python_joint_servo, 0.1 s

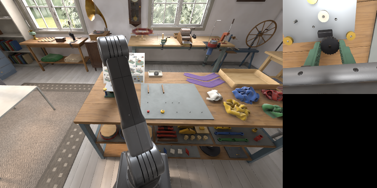R joints -26 49 54 0 77 24, 660 216 174, -1 0 -100, 2 -100 0, 37. Torso joints 430. Base. Head 3 41. Camera -84 5 679, 75 3 -66, 5 -100 0
arm.servo_j([-0.447, 0.862, 0.935, 0.002, 1.349, 0.428])
arm.gripper.move(0.037)
torso.move(0.430)
base.move(0.000, 0.000, 0.000)
head.move(0.045, 0.720)

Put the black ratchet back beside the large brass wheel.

arm.servo_j([-0.501, 0.950, 0.768, 0.004, 1.424, 0.480])
arm.gripper.move(0.000)
head.move(0.043, 0.721)
